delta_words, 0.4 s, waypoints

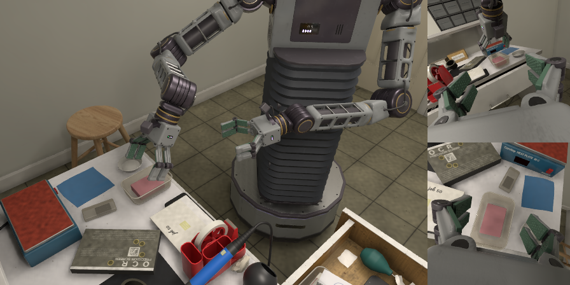R -191 622 648, -43 82 -38, -65 0 76, 104. L 47 610 745, -93 12 -34, -34 0 94, 104. Camera 707, 0 64 77, 100 0 0

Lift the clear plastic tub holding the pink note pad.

R left 22 down 47 near 23 tipaway 0 L left 3 down 1 near 1 tipaway 0
